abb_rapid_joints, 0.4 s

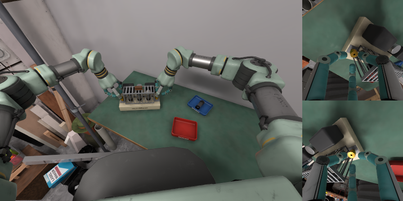R joints 84 30 -92 81 -108 83 -2, 567 -105 106, 2 29 -96, -89 -43 -15, 33, tips 0 -24 147, 21 12 146, -21 12 146. L joints 83 30 -90 75 -107 88 -16, 579 135 105, -2 -29 -96, 84 -53 14, 32, tips 0 24 147, 21 -12 146, -21 -12 146. Torso joints 436. Base. Head -6 50. Camera 95 -4 608, 64 -7 -77, -11 -99 0
T_ROB_R: MoveAbsJ [83.7,30.2,-92.4,81.2,-108.0,82.9,-1.9], vmax, fine, tool0;
T_ROB_R: g_MoveTo 32.6;
T_ROB_R: Set_thumb [0.0,-24.4,146.7];
T_ROB_R: Set_index [21.1,12.2,146.4];
T_ROB_R: Set_middle [-21.1,11.7,146.5];
T_ROB_L: MoveAbsJ [82.9,30.3,-90.3,75.0,-107.4,87.7,-16.4], vmax, fine, tool0;
T_ROB_L: g_MoveTo 32.3;
T_ROB_L: Set_thumb [0.0,24.2,146.5];
T_ROB_L: Set_index [21.0,-11.9,146.2];
T_ROB_L: Set_middle [-20.7,-12.4,146.5];
Set_torso [436.3];
Set_base [0.0,0.0,0.0];
Set_head [-6.2,50.1];

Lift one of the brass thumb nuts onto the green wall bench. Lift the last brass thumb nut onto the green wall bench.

T_ROB_R: MoveAbsJ [81.0,28.5,-92.7,78.5,-108.5,80.9,-1.8], vmax, fine, tool0;
T_ROB_R: g_MoveTo 33.4;
T_ROB_R: Set_thumb [0.0,-24.8,146.9];
T_ROB_R: Set_index [21.6,12.6,146.4];
T_ROB_R: Set_middle [-21.5,11.8,146.6];
T_ROB_L: MoveAbsJ [80.4,28.2,-90.8,72.7,-108.3,85.4,-15.9], vmax, fine, tool0;
T_ROB_L: g_MoveTo 32.9;
T_ROB_L: Set_thumb [0.0,24.5,146.6];
T_ROB_L: Set_index [21.4,-12.0,146.3];
T_ROB_L: Set_middle [-21.0,-12.6,146.6];
Set_base [0.1,-0.1,0.0];
